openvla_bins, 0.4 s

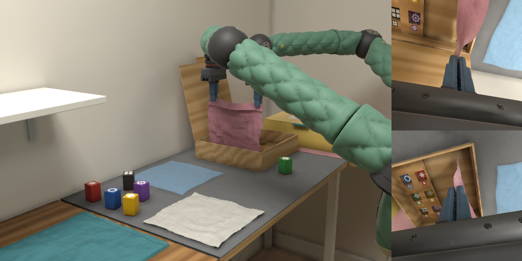R 230 -100 1662, 2 97 25, -61 21 -77, 2. L 72 -127 1778, 1 97 25, -60 20 -77, 2. Base. Camera 564, -1 -97 -25

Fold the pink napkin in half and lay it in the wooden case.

119 133 116 128 128 128 12 117 133 117 128 128 128 12 128 128 128
